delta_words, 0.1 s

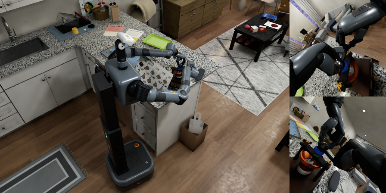R 364 1282 1609, 4 82 57, 4 -57 82, 0, tips 17 37 123, 24 49 123, 6 57 125, -14 43 56. L 296 1273 1651, 0 100 0, -95 0 -32, 15, tips 19 -31 123, 25 -63 124, 6 -62 125, -13 -41 58. Base. Camera 1494, -2 71 70, 100 2 0

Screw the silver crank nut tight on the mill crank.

R right 2 down 2 away 1 tipaway 0t501510497i500498499m500488494r500500500 L right 3 up 1 tipaway 0 close 4t500501500i500499500m500499500r500500500 B500500500
